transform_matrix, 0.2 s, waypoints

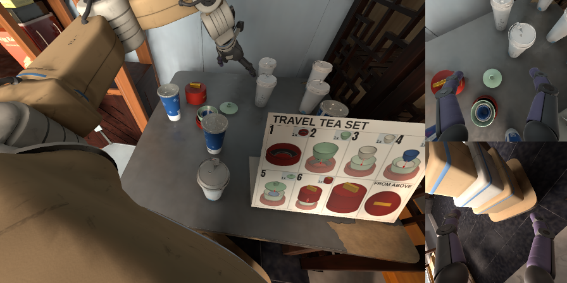R 173 -283 723, -28 60 -75, 75 -35 -56, 126, tips 0 -74 146, 0 74 147. L 620 350 981, 61 5 -79, 8 -100 0, 125, tips 0 71 146, 0 -71 146. Base. Camera 88 47 1287, 49 39 -78, 62 -78 0
right matrix: 0.601 0.748 -0.282 0.173 0.719 -0.353 0.598 -0.283 0.348 -0.562 -0.750 0.723; gripper: 0.126; thumb: 0.000 -0.074 0.146; index: 0.000 0.074 0.147
left matrix: 0.786 0.076 0.613 0.620 0.058 -0.997 0.049 0.350 0.615 -0.003 -0.788 0.981; gripper: 0.125; thumb: 0.000 0.071 0.146; index: 0.000 -0.071 0.146
base: 0.000 0.000 0.000

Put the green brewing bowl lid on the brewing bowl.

right matrix: 0.601 0.748 -0.280 0.172 0.718 -0.351 0.602 -0.284 0.352 -0.563 -0.748 0.723
left matrix: 0.786 0.076 0.613 0.620 0.058 -0.997 0.050 0.350 0.615 -0.004 -0.788 0.966; gripper: 0.107; thumb: 0.000 0.061 0.146; index: 0.000 -0.059 0.146
